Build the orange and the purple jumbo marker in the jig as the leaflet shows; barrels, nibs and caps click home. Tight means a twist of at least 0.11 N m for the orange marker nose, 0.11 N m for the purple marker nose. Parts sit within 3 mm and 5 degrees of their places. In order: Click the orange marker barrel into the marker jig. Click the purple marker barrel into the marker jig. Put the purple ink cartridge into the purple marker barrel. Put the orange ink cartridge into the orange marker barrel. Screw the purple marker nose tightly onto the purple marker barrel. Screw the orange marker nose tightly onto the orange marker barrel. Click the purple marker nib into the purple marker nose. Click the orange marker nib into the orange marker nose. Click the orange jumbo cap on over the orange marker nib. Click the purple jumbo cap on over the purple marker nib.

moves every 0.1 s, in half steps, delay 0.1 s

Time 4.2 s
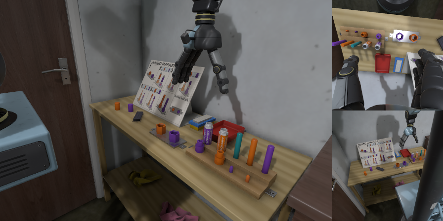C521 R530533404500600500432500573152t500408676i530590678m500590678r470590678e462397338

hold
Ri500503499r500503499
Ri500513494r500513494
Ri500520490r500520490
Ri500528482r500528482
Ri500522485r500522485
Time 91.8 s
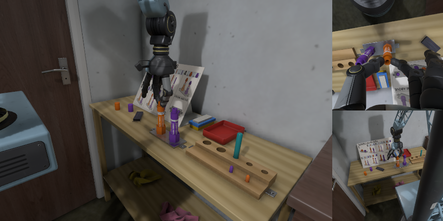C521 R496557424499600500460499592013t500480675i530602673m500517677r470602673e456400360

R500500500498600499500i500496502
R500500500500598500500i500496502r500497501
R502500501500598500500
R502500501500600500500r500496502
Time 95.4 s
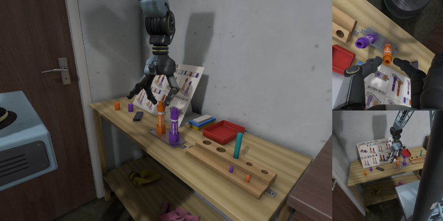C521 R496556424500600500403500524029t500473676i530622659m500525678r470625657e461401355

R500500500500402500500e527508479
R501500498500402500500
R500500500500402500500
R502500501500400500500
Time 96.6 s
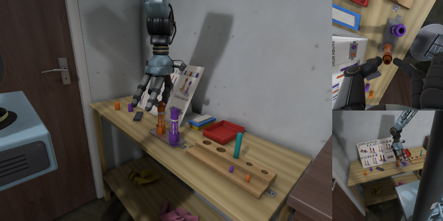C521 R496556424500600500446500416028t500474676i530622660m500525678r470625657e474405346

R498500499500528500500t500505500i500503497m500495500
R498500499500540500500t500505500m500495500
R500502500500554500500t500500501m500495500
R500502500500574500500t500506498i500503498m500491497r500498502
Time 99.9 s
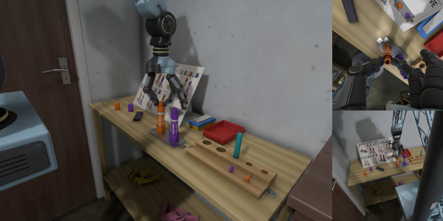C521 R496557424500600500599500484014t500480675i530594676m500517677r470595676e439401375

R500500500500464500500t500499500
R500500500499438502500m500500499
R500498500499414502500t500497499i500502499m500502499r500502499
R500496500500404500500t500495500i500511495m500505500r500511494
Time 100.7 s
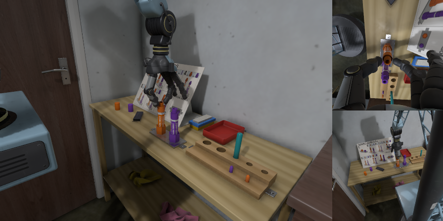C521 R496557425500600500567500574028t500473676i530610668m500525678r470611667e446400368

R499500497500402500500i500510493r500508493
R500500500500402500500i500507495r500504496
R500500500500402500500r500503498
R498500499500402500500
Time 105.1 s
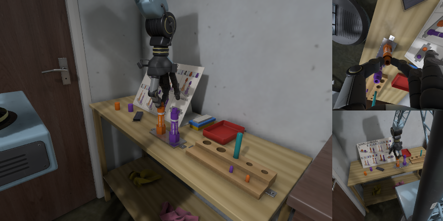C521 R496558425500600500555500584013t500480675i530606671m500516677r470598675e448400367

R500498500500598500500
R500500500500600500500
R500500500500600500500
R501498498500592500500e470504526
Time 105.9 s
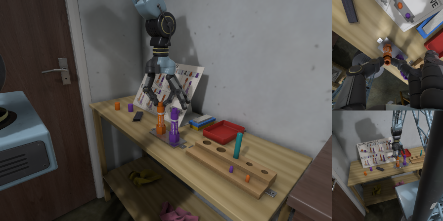C521 R496558425500600500598500482013t500480675i530606671m500516677r470598675e439401375

hold
hold
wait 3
R500496500500494500500t500512496i500501499m500482493
R500496500500486500500t500501500i500501500m500499500
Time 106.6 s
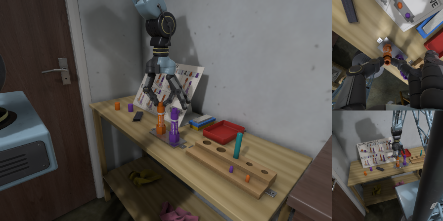C521 R496558425500600500598500482013t500480675i530606671m500516677r470598675e439401375

R498498499500476500500t500499500m500501500
R498498499499464502500i500502499
R500498500499438502500t500499499m500500499
R500498500500416500500i500499501
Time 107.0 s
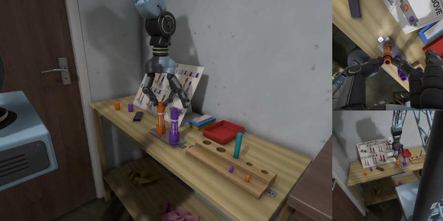C521 R496557424500600500600500499018t500478675i530606671m500519678r470598675e440400374

R498496499500404500500t500496499i500499500m500502499
R498496499500402500500t500496500m500503500
R500498500500400500500t500497500
R498500499500400500500t500500501i500506497m500502500r500503498
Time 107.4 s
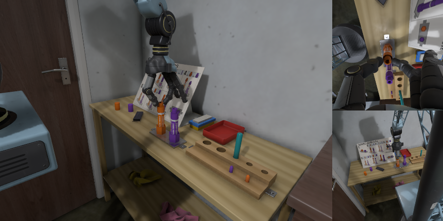C521 R496557425500600500580500560022t500475675i530603673m500521677r470598675e444400369

R498500499500402500500t500500501i500515490m500503501r500514491
R498500499500402500500t500499501i500512492r500520487
R501500498500402500500i500514489r500519487
R501500498500402500500i500511491r500514490
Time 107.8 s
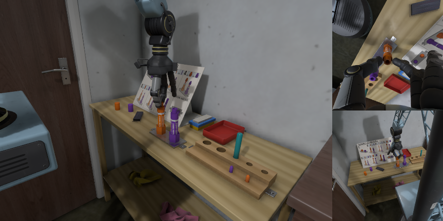C521 R496557424500600500520500598026t500474676i530612667m500524678r470609669e450399365

R499500497500402500500t500499500i500508493m500501500r500508493
R498500499498402499500i500506495r500505496
R500500500498402499500i500503497r500502498
R500500500499402502500r500504496
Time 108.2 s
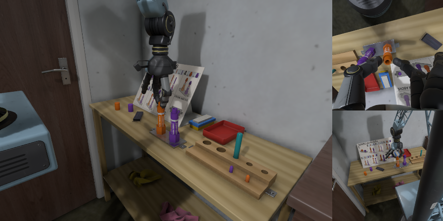C521 R496557424501600500450500587028t500473676i530622659m500525678r470621660e455400360

R501500498499402502500i500501499r500503497
R501500498500402500500r500503497
R500500500500402500500r500504496
R500500500500402500500
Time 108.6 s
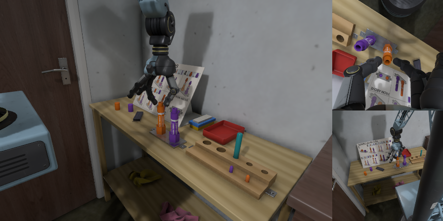C521 R496557424500600500405500532028t500473676i530624657m500525678r470622660e461401356

R502500501500402500500e524508479
R500500500500402500500
R500500500500402500500
R501500498500400500500
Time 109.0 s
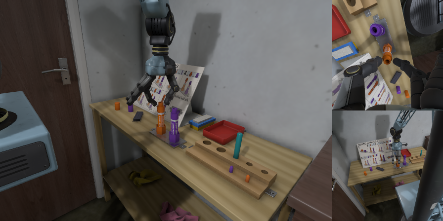C521 R496557424500600500407500462028t500473676i530625657m500525678r470622659e466402351

R502502501500404500500
R501500503500438500500
R500500500
R499500497500498500500
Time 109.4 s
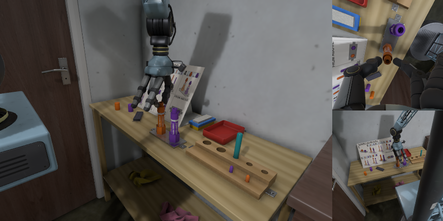C521 R496557424500600500448500415028t500473676i530625657m500525678r470622659e473405346

hold
Rt500501500m500498500r500503497
R500500500500506500500t500505500m500495500
R501500498500514500500
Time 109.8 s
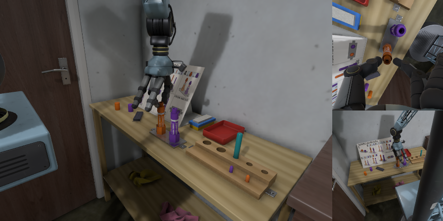C521 R496557424500600500449500414028t500473676i530625657m500525678r470622659e473405346

R501500498500522500500m500495500r500503497
R501500498500528500500t500505500m500495500
R498500499500540500500t500502499m500496499
R498502499500554500500t500509496i500495504m500486494r500501499
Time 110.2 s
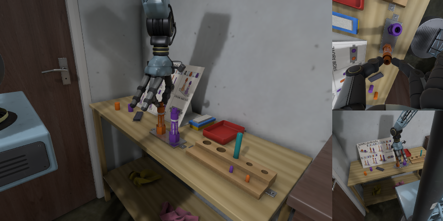C521 R496557424500600500437500422019t500477676i530625657m500519678r470621660e472404347

R498502499500572500500t500517492i500493506m500474487r500498502
R500502500500588500500t500523489i500493506m500467482r500494504
R500500500500598500500t500522490i500492506m500468483r500493506
R499498502500600500500t500522490i500492506m500467483r500493505
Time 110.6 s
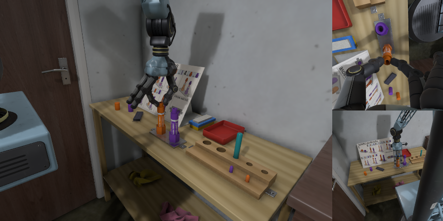C521 R496557424500600500407500462014t500479675i530619662m500516677r470618663e467403351

R499498502500600500500i500492506r500492505
R499498502500600500500i500492505r500492505
R500498500500600500500i500492505r500492505
R500498500500600500500i500492505r500492505
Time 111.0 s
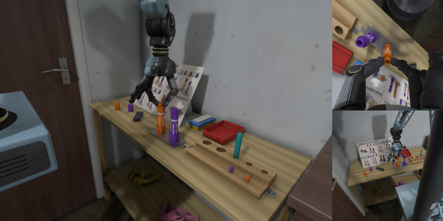C521 R496557424500600500406500534013t500480674i530610668m500516677r470608670e461401356

R500498500501600498500i500492505r500493504
R500498500501598498500
R500498500500598500500
R500498500500600500500
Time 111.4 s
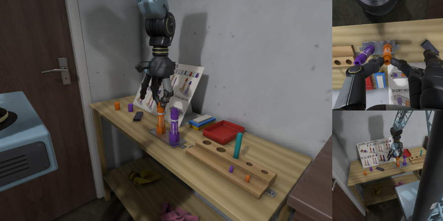C521 R496557424500600500452500588014t500480674i530601674m500516677r470600674e455400361

R502498501500600500500r500498501
R500498500500600500500
R500498500500600500500e470500526
R500498500500600500500
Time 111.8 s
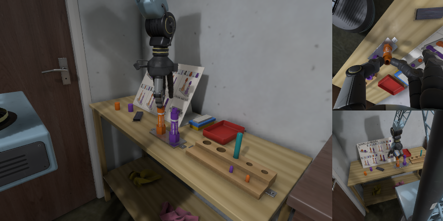C521 R496558424500600500523500597013t500480674i530599675m500516677r470599675e450400365

R500498500500598500500
R500498500500580500500
R500498500500544500500
hold
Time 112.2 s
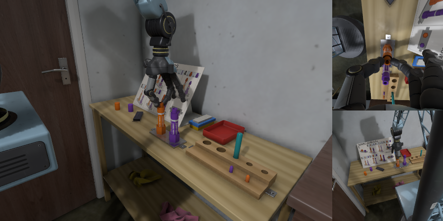C521 R496558425500600500579500562013t500480674i530599675m500516677r470598675e445400370

hold
R500498500500492500500t500518493m500474488r500499500
R500498500499486502500t500507498m500489496
R500498500499476502500t500499500m500500501r500501500
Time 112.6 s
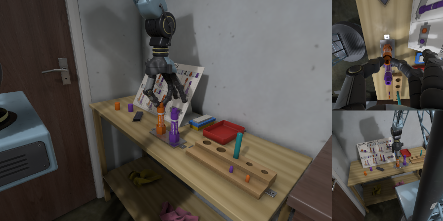C521 R496558425500600500581499558014t500480675i530599675m500516677r470598676e444400370

R498498499500462500500m500501500r500501500
R498498499500438500500
R498500499500414500500t500500499m500500499
R498500499500402500500t500497500m500501499
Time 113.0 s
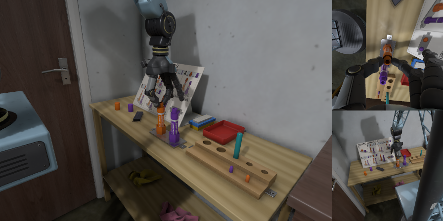C521 R496557424500600500562500579018t500478675i530599675m500519678r470598675e446400368

R499500497500400500500m500502499
R499500497500402500500t500497500
R498500499500402500500t500499500
R498500499500400500500i500506497m500502500r500506497
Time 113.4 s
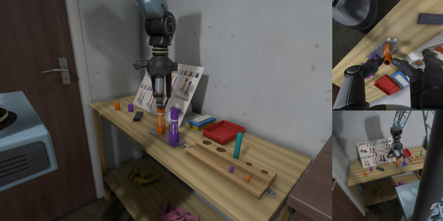C521 R496557424500600500495500600022t500475675i530599675m500521677r470598675e452400363

R501500498500400500500t500499500i500514491m500503501r500514491
R501500498500426500500t500499501i500514491r500515491
R500500500500466500500i500512491m500502501r500514491
Rt500499501i500513490m500502501r500513490
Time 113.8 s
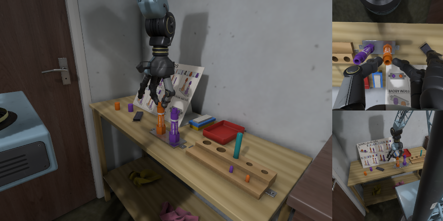C521 R496557424500600500434500576025t500474675i530610669m500523677r470609669e457400359

Ri500511491r500507494
Rt500499500r500505496
Rr500505496
Rt500502500i500502498m500498500r500507493
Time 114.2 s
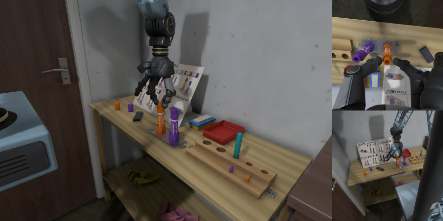C521 R496557424500600500432500573028t500473676i530623659m500525678r470617663e457400359

R500500500500506500500t500506500m500495500
R503500499500512500500t500509500m500491500
R502500501500518500500t500501500m500499500
R500500500500524500500t500510496i500497503m500484494r500503497
